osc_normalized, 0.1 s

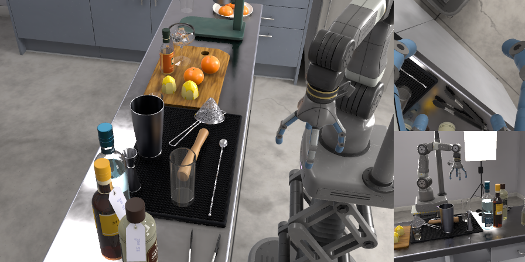R 158 273 260, 0 0 -100, 2 100 0, 112, tips 0 -63 124, 63 0 124, 0 63 124, -63 0 124. Camera 287 1044 915, 11 -75 -65, -99 -17 2

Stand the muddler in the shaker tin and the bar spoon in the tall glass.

[0.093, -0.030, -0.068, 0.001, 0.000, -0.065, -0.55, 0.000, 0.018, 0.000, -0.037, 0.000, 0.000, 0.000, -0.037, 0.000, 0.037, 0.000, 0.000]
